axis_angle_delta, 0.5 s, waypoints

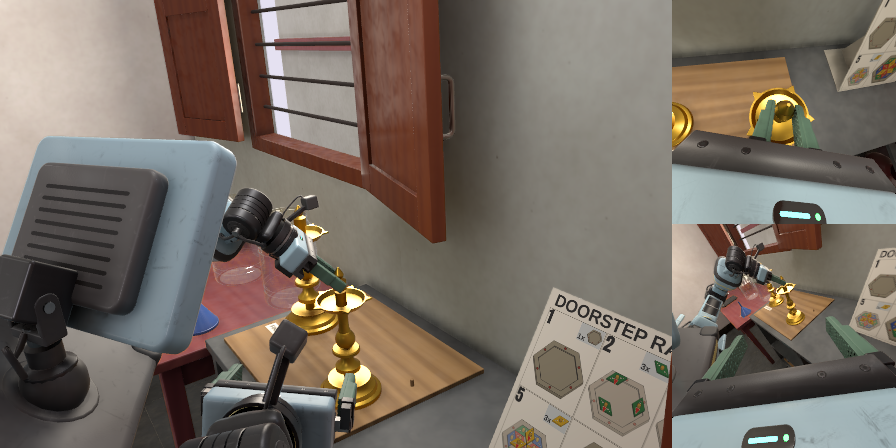R 405 -57 361, 20 94 -28, 96 -24 -11, 110. L 501 398 253, 69 0 -72, 0 -100 0, 25. Base. Camera 420 -587 718, 9 94 -34, 99 -12 -9

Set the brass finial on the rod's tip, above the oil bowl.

left position: 0.0 0.2 -0.2; rotation: 0.00 0.00 -1.00 15.0; gripper: 1.2
base: 0.0 0.0 0.0
